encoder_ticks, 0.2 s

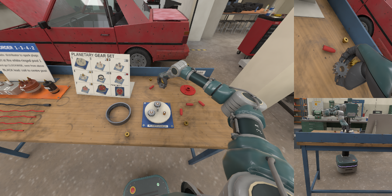R joints 69 48 -70 78 69 -55 11, 680 -223 898, 0 0 -100, 94 33 0, 38, tips 15 20 124, 24 73 125, 6 73 125, -10 41 58, -21 41 52. Torso joints 671. Base. Head -9 48. Camera 133 -17 1390, 66 -11 -75, -16 -99 0
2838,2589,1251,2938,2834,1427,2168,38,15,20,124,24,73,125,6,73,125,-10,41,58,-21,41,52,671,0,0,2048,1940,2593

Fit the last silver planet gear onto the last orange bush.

2845,2656,1250,3067,2837,1399,2213,23,16,36,121,23,64,124,6,63,122,-11,42,57,-21,41,52,671,0,0,2048,1940,2593
